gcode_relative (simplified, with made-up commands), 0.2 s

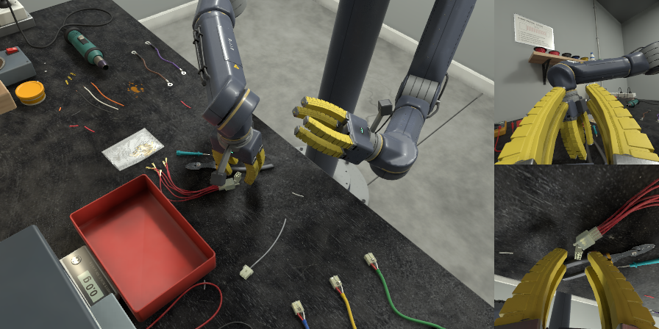R 720 -114 18, -23 2 -97, -9 -100 0, 33. L 680 -10 191, 33 -83 44, -93 -36 2, 33. Camera 1269 90 720, -62 -21 -76, -37 93 4

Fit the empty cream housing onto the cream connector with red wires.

T1 G91 G1 X0.0 Y0.0 Z0.0 A0.0 B0.0 C0.0 S7.6
T2 G91 G1 X0.0 Y0.0 Z0.0 A0.0 B0.0 C0.0 S32.0
